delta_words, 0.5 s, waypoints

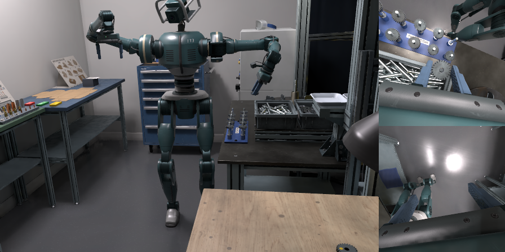R -438 182 1879, 0 100 0, -100 0 6, 110. L 343 399 1842, -43 88 18, 8 -16 98, 41. Base. Camera 1410, -1 30 95, 100 4 0

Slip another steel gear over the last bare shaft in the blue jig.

R right 0 L left 100 down 65 away 65 tipnear 1 cw 35 tipleft 20 close 10 B500500500
